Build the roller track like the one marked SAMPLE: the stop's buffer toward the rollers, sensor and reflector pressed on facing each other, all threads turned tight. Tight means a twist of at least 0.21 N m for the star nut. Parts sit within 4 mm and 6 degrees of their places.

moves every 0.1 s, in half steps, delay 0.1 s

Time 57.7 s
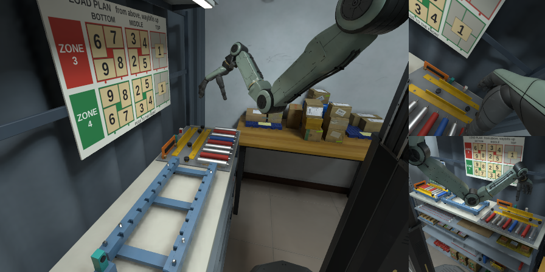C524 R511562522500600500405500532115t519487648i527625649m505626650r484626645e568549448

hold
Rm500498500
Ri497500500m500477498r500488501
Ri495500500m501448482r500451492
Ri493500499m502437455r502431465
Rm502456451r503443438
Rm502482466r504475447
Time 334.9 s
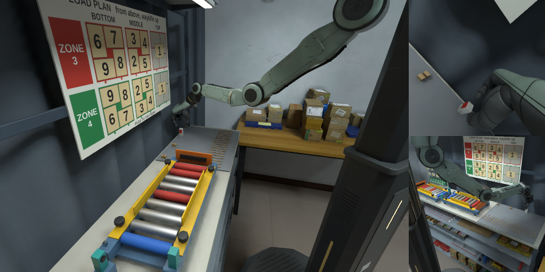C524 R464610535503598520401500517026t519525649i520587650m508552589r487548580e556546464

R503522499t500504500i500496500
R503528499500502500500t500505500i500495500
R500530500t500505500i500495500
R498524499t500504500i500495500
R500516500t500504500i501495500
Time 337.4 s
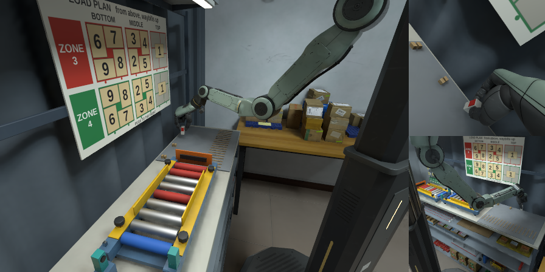C524 R469609521494597523401492506005t520538648i522572650m508554577r487550568e566558453

R507464383499476504500
R502464380499476504500
R498468382499476502500
R494470381499476502500
R489472381499476502500
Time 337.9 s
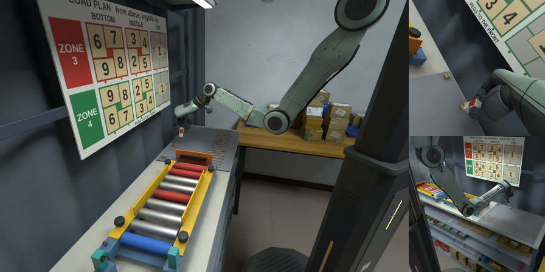C524 R470600491484596522402488485006t520538648i522572650m508555576r487552567e575567439

R488474380498476499500
R486476379499476497500
R484478378499476497500
R481480378498476499500
R480482380498476499500
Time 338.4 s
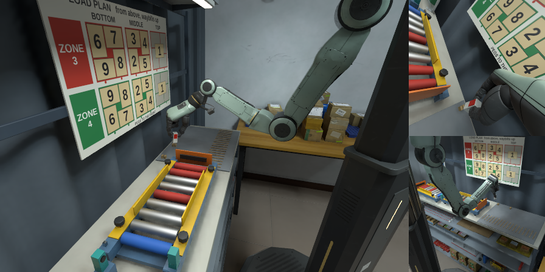C524 R465593458480596519408488464006t520538648i522572650m508555576r487552567e577570429

R480482380499476497500
R478484380499476497500
R476486379499476497500t503512497
R476488379501476498500
R475490381502476497500
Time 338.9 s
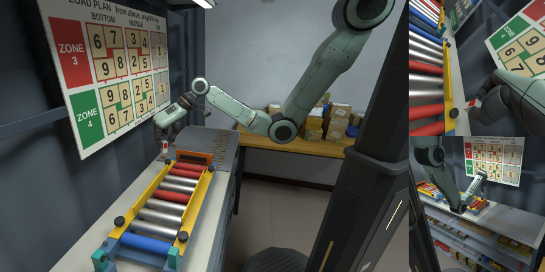C524 R459588425479597515418490444006t520538648i522572650m508555576r487552567e571568422

R475490381501474496500
R473494380499474497500
R472496382501474498500
R472498382502474497500
R472500382501474496500
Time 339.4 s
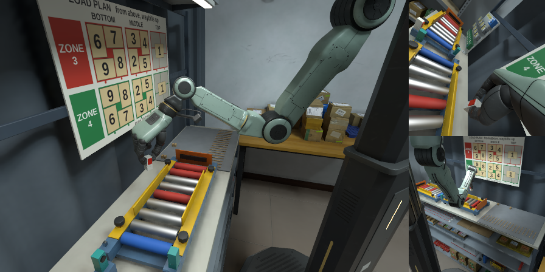C524 R452586395479597512431494427006t521538649i522572650m508555576r487552567e560563413

R472506382499474497500
R472510382501472498500
R473514384501472498500
R472518389501472498500
R476524401501474498500
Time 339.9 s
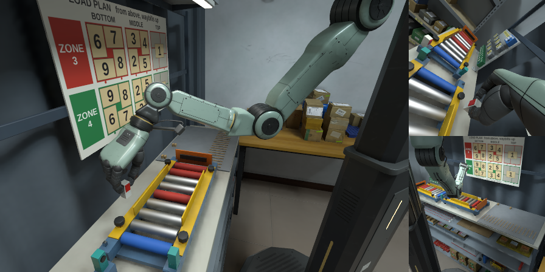C524 R444588362480597510452499412006t521538649i522572650m508555576r487552567e546553401

R481530416498478499500
R485534431498482499500
R490536453498486499500
R495532475499490502500
R498518492
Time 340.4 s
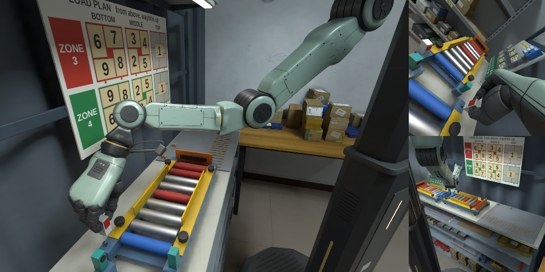C524 R438596338481598507472501404006t521538649i522572650m508555576r487552567e534539390

R500506500
hold
hold
hold
R498504499499500502500
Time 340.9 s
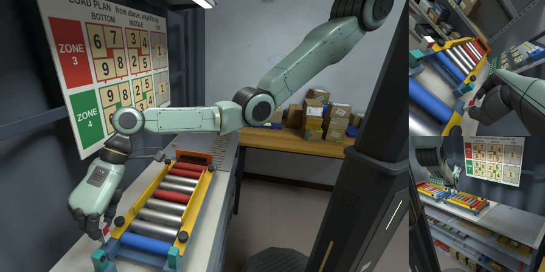C524 R438599336480598506475500403006t521538649i522572650m508555576r487552567e534539390

R498508499
R500512500499500502500
R500512500
R500516500
R500514500
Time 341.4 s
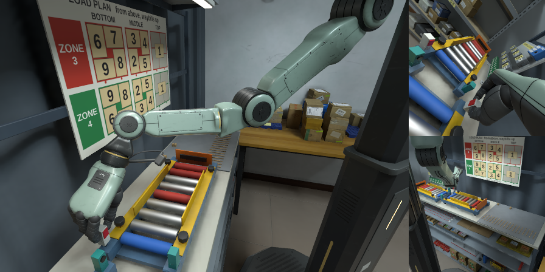C524 R437602335478598505475499403006t521538649i522572650m508555576r487552567e534539390

R500510500
R500508500
hold
hold
hold
